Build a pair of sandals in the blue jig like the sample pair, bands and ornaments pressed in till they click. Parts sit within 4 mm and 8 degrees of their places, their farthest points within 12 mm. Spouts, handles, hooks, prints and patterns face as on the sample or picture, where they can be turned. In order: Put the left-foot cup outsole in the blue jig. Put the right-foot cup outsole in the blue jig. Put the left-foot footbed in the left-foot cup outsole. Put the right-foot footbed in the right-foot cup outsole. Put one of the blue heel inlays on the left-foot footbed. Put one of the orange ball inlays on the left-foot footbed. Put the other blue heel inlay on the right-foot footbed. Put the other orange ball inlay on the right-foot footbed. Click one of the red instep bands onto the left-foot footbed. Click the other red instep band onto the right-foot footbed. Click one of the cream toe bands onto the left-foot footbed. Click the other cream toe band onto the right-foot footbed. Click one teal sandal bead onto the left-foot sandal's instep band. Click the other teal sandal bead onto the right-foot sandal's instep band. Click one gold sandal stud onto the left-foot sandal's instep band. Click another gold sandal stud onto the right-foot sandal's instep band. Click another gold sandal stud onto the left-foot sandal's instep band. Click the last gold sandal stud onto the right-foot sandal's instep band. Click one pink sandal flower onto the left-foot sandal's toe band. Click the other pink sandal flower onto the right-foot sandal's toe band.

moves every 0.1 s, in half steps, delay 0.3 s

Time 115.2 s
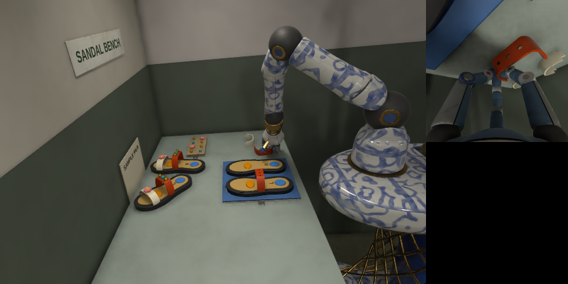C526 R557649537508585552465453581000t500493645i509505646m494503646e553526465

R478416475487478467500e449548362
R473432467482470456500
R477458465477468449500
R479478465475468447500i480488486m519493488
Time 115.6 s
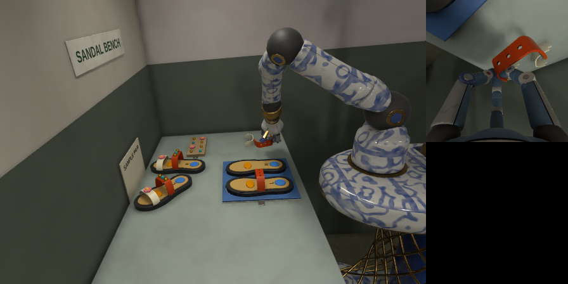C526 R556635535512586549455461580000t500493645i509505646m494503646e548525448

R477490463471466449500
R477498463467466450500
R479500465465468452500
R477502465463468455500e485532510
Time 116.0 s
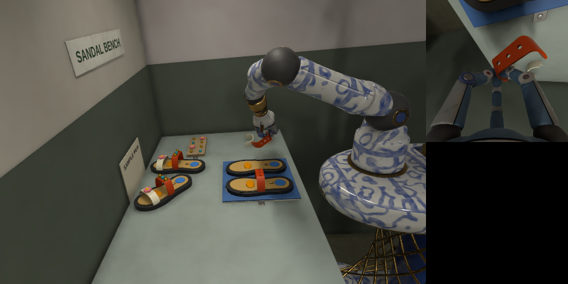C526 R551627527533586540428496569000t500493645i509505646m494503646e542535431

R477502463460470457500e486532514
R477504463458470457500
R479504465456472460500
R479504463454474460500
